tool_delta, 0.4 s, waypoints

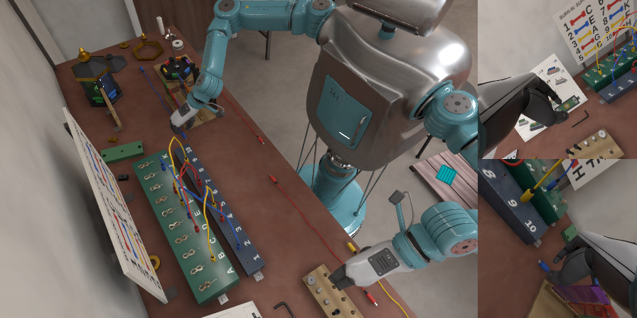R -216 850 702, -15 96 22, -87 -2 -50, 10, tips 15 29 124, 15 65 126, 6 44 75. L 197 644 150, -22 97 6, 85 16 51, 9, tips 15 -30 124, 16 -64 125, 6 -43 74. Base. Camera 890, -1 83 56, 100 2 0

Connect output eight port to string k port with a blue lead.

R508502524498501499501t500500500i500501500m500500500 L500499500500500500501t500500500i500500500m500500500 B500500500
